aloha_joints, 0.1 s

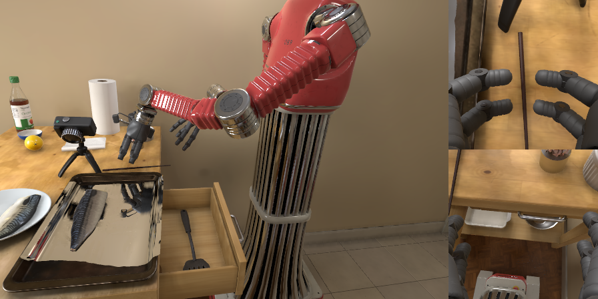R joints -9 8 -26 123 -11 -72 111, 430 -110 200, 67 9 -74, 13 -99 0, 126, tips 18 -74 147, 18 74 147, -18 74 147, -18 -74 147. L joints 51 12 -66 73 -152 76 -32, 616 44 186, 43 2 -90, 4 -100 0, 22, tips 18 19 131, 18 -19 130, -18 -19 130, -18 19 130. Torso joints 621. Camera 483 948 610, -21 -90 -39, -98 20 7
[0.884, 0.207, -1.154, 1.282, -2.652, 1.330, -0.556, 0.17, 0.018, 0.019, 0.131, 0.018, -0.019, 0.130, -0.018, -0.019, 0.130, -0.018, 0.019, 0.130, -0.149, 0.142, -0.460, 2.155, -0.199, -1.259, 1.936, 1.00, 0.018, -0.074, 0.147, 0.018, 0.074, 0.147, -0.018, 0.074, 0.147, -0.018, -0.074, 0.147, 0.621]

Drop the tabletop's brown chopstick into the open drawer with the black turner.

[0.905, 0.196, -1.201, 1.233, -2.626, 1.289, -0.529, 0.18, 0.018, 0.019, 0.130, 0.018, -0.020, 0.131, -0.018, -0.020, 0.131, -0.018, 0.019, 0.131, -0.149, 0.138, -0.463, 2.153, -0.215, -1.266, 1.938, 1.00, 0.018, -0.073, 0.147, 0.018, 0.074, 0.146, -0.018, 0.074, 0.147, -0.018, -0.073, 0.147, 0.621]
